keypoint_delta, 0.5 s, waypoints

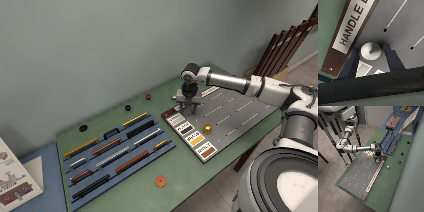R 97 579 522, 0 100 1, 98 0 -22, 52. Base. Camera 613, -6 71 70, 100 8 0

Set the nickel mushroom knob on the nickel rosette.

R478445546507500487496499509 B499500500
